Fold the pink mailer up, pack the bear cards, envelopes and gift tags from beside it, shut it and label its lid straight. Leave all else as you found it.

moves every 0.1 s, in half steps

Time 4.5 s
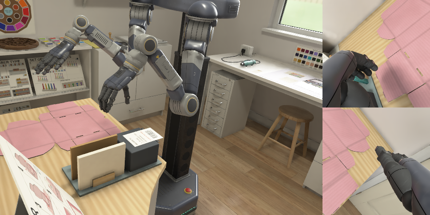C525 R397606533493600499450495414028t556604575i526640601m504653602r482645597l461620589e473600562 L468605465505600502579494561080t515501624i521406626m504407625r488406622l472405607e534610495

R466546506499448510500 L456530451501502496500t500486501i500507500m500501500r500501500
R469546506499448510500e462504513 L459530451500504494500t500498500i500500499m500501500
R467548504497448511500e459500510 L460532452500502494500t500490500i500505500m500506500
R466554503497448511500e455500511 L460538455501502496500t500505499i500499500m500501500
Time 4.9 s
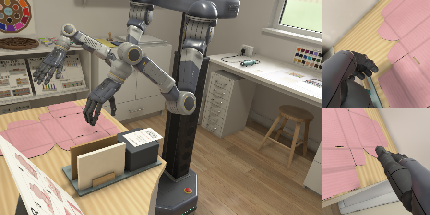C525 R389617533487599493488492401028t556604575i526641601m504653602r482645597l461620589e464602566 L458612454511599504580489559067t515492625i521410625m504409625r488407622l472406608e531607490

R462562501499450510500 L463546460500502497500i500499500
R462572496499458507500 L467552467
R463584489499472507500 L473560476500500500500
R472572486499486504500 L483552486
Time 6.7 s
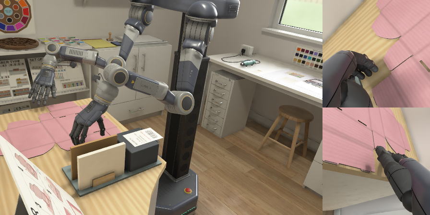C525 R380640531485598489517491402028t556604575i526641601m504653602r482645597l461620589e453602571 L451629446512599505580488559075t515498624i521408625m504408625r488407622l472406608e529607491

R501542501 L501542501
R501530501 L501532501
R503516503 L501516501
R503504503e501496496
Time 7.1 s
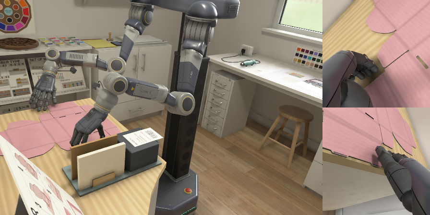C525 R380645531485598488517491402029t556604575i525642599m504653602r482645597l461620589e454604572 L451635446512599504580488559075t515498624i521408625m504408625r488407622l472406608e530609493

Ri501502497
Ri502502497
Ri502502496
R501504501i502503496 L501502501
R501508501i502503495 L501506501
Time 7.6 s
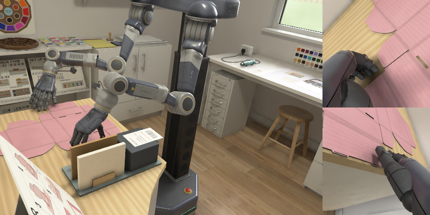C525 R380646531485598488517491402029t556604575i526642599m504653602r482645597l461620589e454603572 L451635446512599504580488559075t515498624i521408625m504408625r488407622l472406608e530609494

Ri502502495 L501506501
hold
R500502500 L501506501i500499500m500499500
Ri500499500m501499501
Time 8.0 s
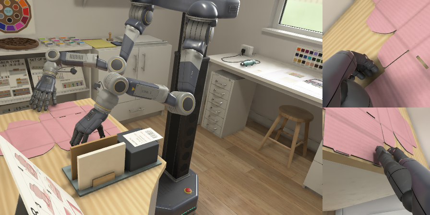C525 R380646531485598488517491402030t556604575i528644594m504654601r482645597l461620589e454603572 L451635446511599504580489559075t515498624i521409625m504408625r488407622l472406608e530609494

R501500501i499498503m501499502 L501506504
R508498506 L503502514
R516498513m501498503 L506498528
R524498527 L517498540
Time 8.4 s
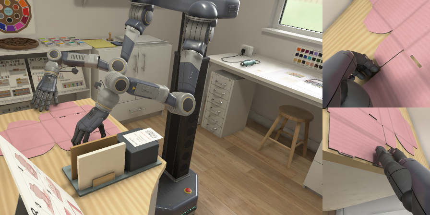C525 R382646533484598488517491402030t556604575i526643596m504655601r482645597l461620589e456604573 L452635450511599504580488559076t515498624i521407625m504407625r488407622l472406608e531610495

R531498542i500498503m501496504 L528498545
R535500549i500499502m501495505 L531498548500502500500
R537500551i501499502m501497503 L531498548
R531502551501502499500m501500500 L528500548
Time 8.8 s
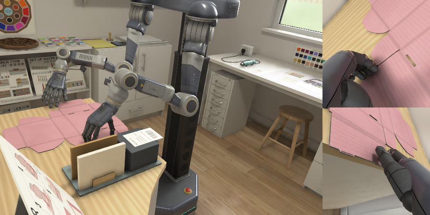C525 R389646543484598488517491402029t556604575i526643598m504652603r482645597l461620589e463610578 L458635460511599504580489558076t515498624i521407625m504407625r488407622l472406608e536614504

R523502554i501500500m502500499e520514520 L523500551
R513502555i501501500e508508514 L511500554i500501500m500501500
R501502558m501500500e496504513 L499500555
R489500557m500498502e484500507 L487500555i501501501
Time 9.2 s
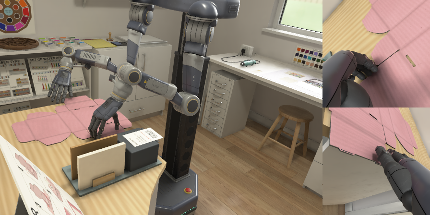C525 R391646555485598488516491402030t556604575i527644597m505653602r482645597l460620589e465612583 L460635472511599504580489558076t515499624i520408625m504407625r488407622l472406608e539617511

R483498551i500501499m500499501e476496501 L482498552501502499500i501501501
R483480528m499501500 L484478547500504500500
R486462503 L492454542499506501500
R483466486493498496500 L494462559496508504500
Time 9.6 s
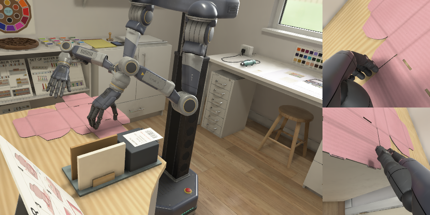C525 R387641559485598488516490402031t556604575i527645596m505654602r482645597l460620589e460610582 L456629482510599502582490556075t515499624i521408626m504408625r488407622l472406608e537617511

R476484476487496490500 L493486583494512506500
R469500472483494486500 L493498598496514504500i500499499
R465508470480494486500 L492500599494514506500
R466512469480494486500 L492500596494512506500
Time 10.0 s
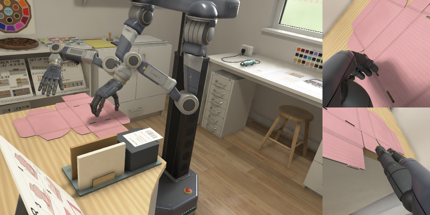C525 R380642552497596474519475405030t556604575i527645596m505654602r482645597l460620589e448605578 L454628503506600497588496547076t515499624i521408625m504408625r488407622l472406608e540618519

R467512470480494486500 L493502595494512506500
R467512470480494486500 L494512585496512504500
R469512472482494487500 L496524572496512504500
R482506482489496492500 L499520544
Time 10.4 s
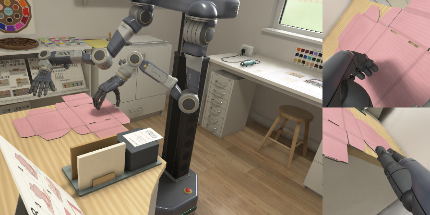C525 R373644545509592461520460410030t556604575i527645596m505654602r482645597l460620589e435597581 L452632520502600493592501540076t515499624i521407625m504408625r488407622l472406608e543619524

L501508516
R504498499 L501500501501500501500
hold
hold
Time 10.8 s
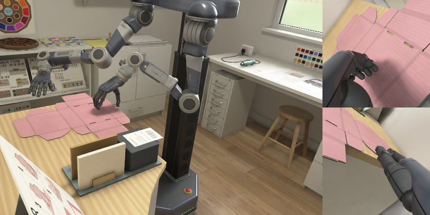C525 R373644545509591460520459411030t556604575i527645596m505654602r482645597l460620589e433596581 L452632521502600493592501540076t515499624i521407625m504408625r488407622l472406608e544619525

hold
L503500500
R504498499 L504500499
hold
R503498500
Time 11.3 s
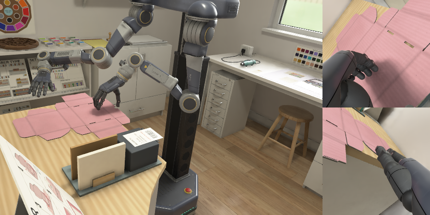C525 R373644545509591460520459411030t556604575i527645596m505654602r482645597l460620589e434597581 L453632521502600493592501540076t515499624i521407625m504408625r488407622l472406608e544619525

hold
hold
R506504500500502500500 L503510497500502500500
R508508500 L504520493
R507510499499502501500 L504520496496502507500
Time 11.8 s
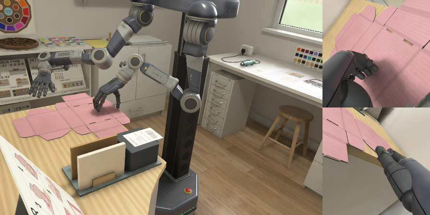C525 R374645545509591460519460410030t556604575i527645596m505654602r482645597l460620589e435597581 L453635520502600493592501539076t515499624i521407625m504408625r488407622l472406608e546619527

R506514497 L506510500490502513500
R507518493500500500500 L507502504486500517500e545492562
R508518489500498500500 L507500504483500520500
R513516482500496500500 L507500504483500523500
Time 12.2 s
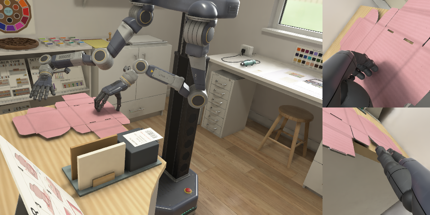C525 R375649543509591460519459411030t556604575i527645596m505654602r482645597l460620589e435598581 L453636520490598484591516538076t515499624i521407625m504408625r488407622l472406608e556617540

R516510476500496500500 L507502504484500521500
R524506465500492500500 L506502503490500513500
R530502453500490500500
R531500446500488500500e513492476 Lt500500501
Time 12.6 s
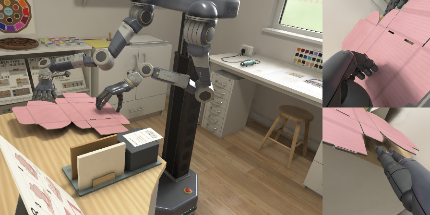C525 R380651535511591461524459412030t556604575i527645596m505654602r482645597l460620589e437598579 L454636521480595476589527536076t515499624i521407625m504408625r488407622l472406608e563614548

R533498445501488501500
R534498443500488500500
R535498445500488500500 L503500500500500500500t499499500
R533498450 L500500500507500493500
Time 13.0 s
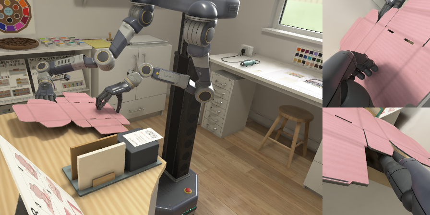C525 R387651523515591462532460414030t556604575i527645596m505654602r482645597l460620589e439597574 L454636520481595476589527536076t515498625i521407625m504408625r488407622l472406608e563614548

R530498456499496501500 L497498497513500484500
R523496463503496503500 L496498496514500480500
R514494472506496503500 L496500496516500479500
R508494486m500498502 L497504497517500480500
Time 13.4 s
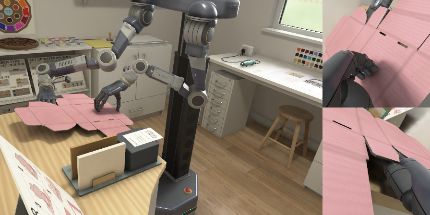C525 R392651515515593465535462414030t556604575i527645596m505653602r482645597l460620589e443597571 L453636520494599487592511538075t515498625i521408625m504408625r488407622l472406608e552618536

R504494496i500499500m500500499 L497512497517500480500
R503490500501496501500 L500516500513500482500t500501500i500500501
R506482500504490501500i500501499 L503520500508500486500m500499501
R514476500506484503500i500501499 Li500499501
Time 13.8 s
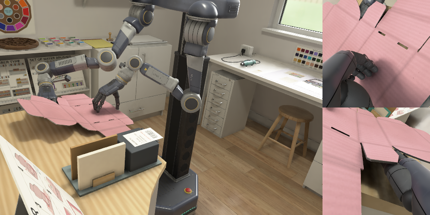C525 R392650514515593467539464415030t555604576i527643597m505653602r482645597l460620589e442596571 L452635520502600495592500538075t514499625i520409625m504409625r488407622l472406608e545619526

R524472501507482504500 Lm500498501
R528470503507480504500t504500497i500501498
R528472508506478503500t507499497i500500499 Li501497500m501496500
R530478510503478500500t509499496 Li501496500
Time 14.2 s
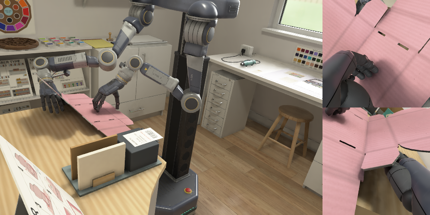C525 R397645516516595474551469420029t547605577i527644596m505653602r482645597l460620589e443595569 L452635520501600495592501538074t514499625i520410626m504410625r488407622l472406608e545619526

R533484513500480500500t512498496i500500501l500502497
R533490516500484500500t513498496i500500501 Li501496500m500496501
R531498520500488500500t512498497 Lm500499500
R528504520 Lm500501500
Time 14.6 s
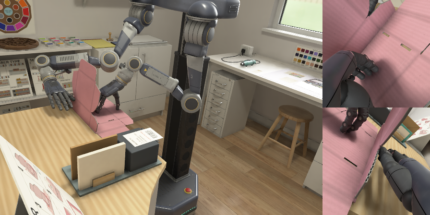C525 R403643519519595476559469426028t553605573i527643597m505653601r482645597l461620589e446597569 L452636520502600495592500538077t514499625i521408626m504406625r488407622l472406608e545619526

R524508518e521512501
R518510516t508497498e517510500 Lm499502500
R514510511t508497500
R508508508 Lm499502500
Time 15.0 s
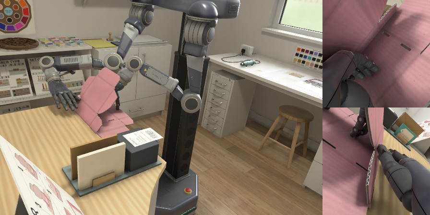C525 R407644521520595476559469426028t555605571i527643597m505653601r482645597l461620589e450599569 L452636520502600495592499538076t514499625i521408626m504407625r488407622l472406608e545619526

Rt506497501 Li500497499m500502500
Rt507496502
hold
Rt506496502 Li499497500
Rt506496503
hold
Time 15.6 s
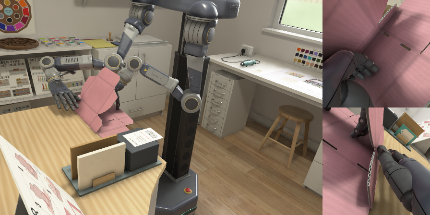C525 R407644522521595476559468426029t555605572i527643597m505653602r482645597l461620589e450600569 L452636520503600495592499538076t514499625i521408625m503407625r488407622l472406608e545619526

Rt506496504
Rt507495504
Lm501502501
Rt507495503
R499504501t507495503
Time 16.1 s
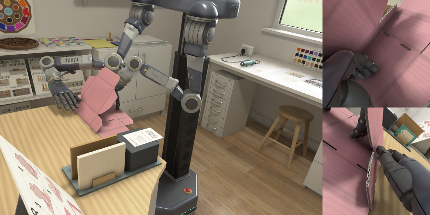C525 R407644521521595476559468426029t555604574i527643597m505653602r482645597l461620589e450599569 L452636520502600495593499538076t514499625i521408625m503408625r488407622l472406608e545619526

R484498490t506495503
R467492479500500503500t508495502
R462494479500508503500t504497501 Lm501502500
R469500483500514503500t501499501
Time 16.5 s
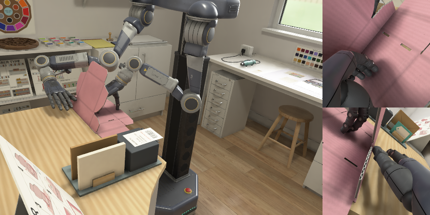C525 R401643518520595476558469424033t561600576i527643597m505653601r482645597l461620588e444596568 L452636520503600495592499538076t514499625i521408625m504408625r488407622l472406608e545619526

R477506489499512501500t495502501 Li499497500
R483506492499510501500t497501500
R487508493500508503500t498501500
R492510494500508500500t499501499 Lm501500501
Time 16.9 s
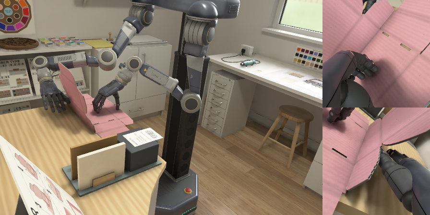C525 R397644515517595474552469420032t557601577i527643597m505653601r482645597l461621588e443595569 L452636520503600495593499538076t514499625i521407625m504408625r488407622l472406608e545619526

R490514496496512499500t498503498
R487516501494516497500t499502498 Li499498500
R473504533499512499500 L506510500
R459490564503506503500 L507502501500500494500i499498500
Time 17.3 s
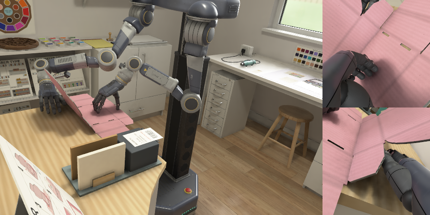C525 R393646518516594471543467416030t555604575i527643597m505653601r482645597l461621588e442596570 L453636520503600495592499538077t514499625i521406625m505408625r488407622l472406608e545619526

R453482578504504504500 L507496501500500497500
R453480581506502503500l499502497 L510490501500498500500i501501500m499501500
R453480581506502503500e458482523 L510484501499498501500i501502500
R455482579 L507484501497500503500
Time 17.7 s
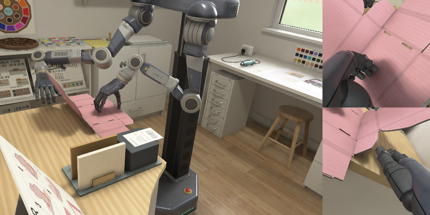C525 R382643535513596474542471414030t556604574i527643597m505653601r482645597l460621588e435594576 L454634520503600495592499539076t514499625i521407625m505408626r488407622l472406608e545619526

R455482576504502501500 L506484500
R456482572506502503500 L506486500499500501500
R475488545 L504490501
L503496500499500501500
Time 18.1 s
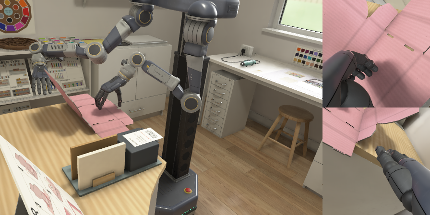C525 R373640550511596476541473413030t556604574i527643597m505653601r482645597l460621588e427591582 L455631520502600493592501538076t514499625i521407625m505408626r488407622l472406608e546619526

hold
hold
hold
R501500501
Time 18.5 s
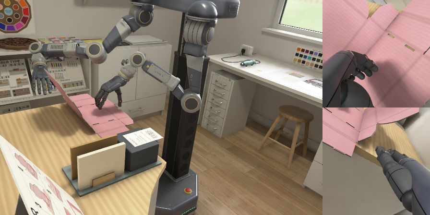C525 R373640550511596476542474413030t556604574i527643597m505653601r482645597l460621588e427591582 L455631520502600493592501538076t514499625i521407625m505408626r488407622l472406608e546619527

L503500503
L503502503
hold
hold
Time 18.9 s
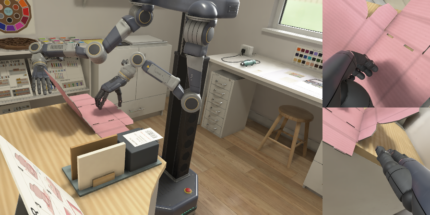C525 R373640550511596476542474413030t556604574i527643597m505653601r482645597l460621588e427591582 L455631520502600493592501538076t514499625i521407625m505408626r488407622l472406608e546619527

hold
B496501500
B486505500
B472510499
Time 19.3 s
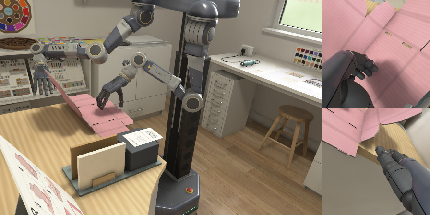C525 R376641551512596476541474413030t556604574i527643597m505653601r482645597l460621588e430591583 L458632521502600493592501538076t514499625i521407625m505408626r488407622l472406608e549619528

B459514499
B451517500
B449517500
B453516499
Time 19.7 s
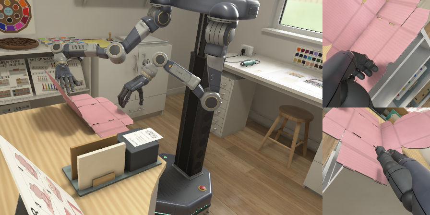C525 R399639560511596476542474413030t556604574i527643597m505653601r482645597l460621588e450591590 L481631530501600493592502538076t514499625i521407625m505408626r488407622l472406608e569619536

B463513499
B476508500
B490503500
hold
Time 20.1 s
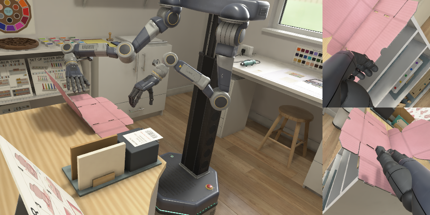C525 R408639563511597476541474413030t556604574i527643597m505653601r482645597l460621588e461591595 L489631533501600493592502538076t514499625i521407625m505408626r488407622l472406608e580619539

hold
hold
hold
hold
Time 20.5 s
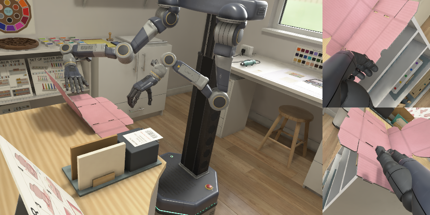C525 R407640563511596476541474413030t556604574i527643597m505653601r482645597l460621588e461591594 L488631532502600493592501538076t514499625i521407625m505408626r488407622l472406608e580619539

hold
hold
hold
Rl500502497
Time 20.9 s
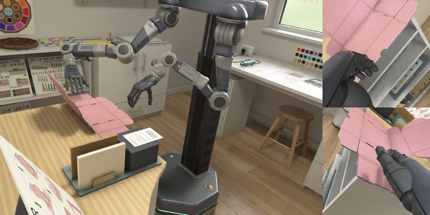C525 R407640562511596476541474413030t556604574i527643597m505653601r482645597l460621588e461591595 L488631532502600493592501538076t514499625i521407625m505408626r488407622l472406608e580619539

R508498503 L499498499500504500500t501498500i500504500m499504500r500504500l500504501
R538498515501506501500 L480498489500522500500t501490500i500512500m499512500r500512500l500511502
R568498531503510500500 L460500478501542499500i500512500m500512500r500512500l500508501
R581498538503512500500 L452498469503550500500t500491500i500509500m500505500r500505500l500506500
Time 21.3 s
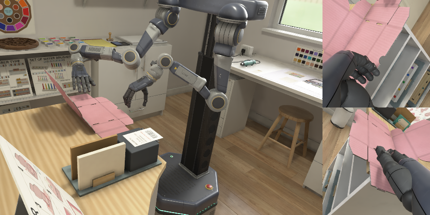C525 R416640567509597477537475410030t556604574i527643597m505653601r482645597l461621588e470598593 L482631529501600493599500517056t515490625i521419625m504420626r488419622l472416609e576619534

R584498538503512500500 L449498469501550501500t500493500m500504500r500504500l500504500
R584500541504512501500e586558527 L449498472501550501500t500494499i500504499m500504499
R582502539504512501500e586558552 L449498472503552500500t500500499i500501500m500502500
R584502535503510500500e586550555 L450496470503552500500t500495500i500504500m500502500
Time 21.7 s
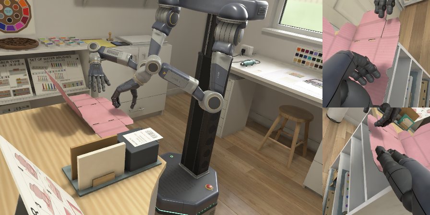C525 R434640576506598479528478407030t556604574i527643597m505653601r482645597l461621588e490611598 L470631522499600494598499478047t515485624i521423625m504423625r488421622l472420609e566614518

R585506528501510499500e588540553 L449496472503552500500t499500500i500499500m500499500
R583520512497512497500e595532566 L448498471501552501500i500499500
R579534497494510497500 L448498471501550501500m500499500
R569544481493508499500 L446498469503550500500
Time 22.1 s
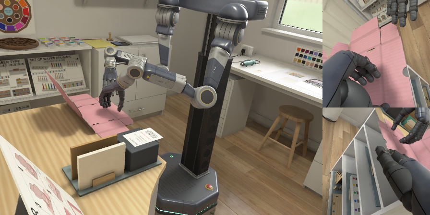C525 R452645577505597477521477405030t556604574i527643597m505653601r482645597l461621588e511618615 L458631516498600496582499442047t515484624i521423625m504422625r488421622l472420609e554604504

R561548470490508499500 L443500466503550500500
R555550464489506497500 L436504459501538501500
R552548464489506497500 L432508455500524500500
R538534476 L453506468500514500500
